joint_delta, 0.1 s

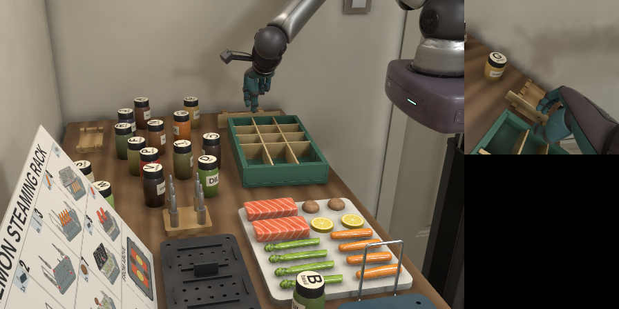R joints 72 66 56 113 66 -76 -46, 419 -299 942, 0 -6 -100, 5 -100 6, 24, tips 15 27 124, 23 66 125, 6 67 125, -10 40 66, -22 39 59. Torso joints 805. Base. Camera 632 997 1408, -11 -90 -43, -99 12 1

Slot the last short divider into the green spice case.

R514520476458471536470501t500500500i500500501m500500500r500500500l500500500
